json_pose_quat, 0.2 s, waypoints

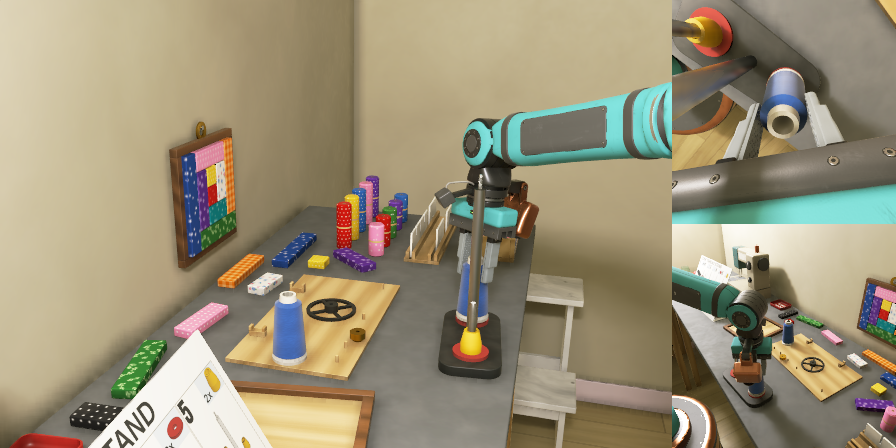R 484 -213 113, 4 12 -99, 95 -31 0, 45. Base. Camera 30 867 572, 54 -78 -31, -82 -57 0
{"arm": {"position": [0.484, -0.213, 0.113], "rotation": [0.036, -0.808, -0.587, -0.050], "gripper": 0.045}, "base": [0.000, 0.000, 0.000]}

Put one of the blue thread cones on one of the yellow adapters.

{"arm": {"position": [0.484, -0.213, 0.111], "gripper": 0.039}}
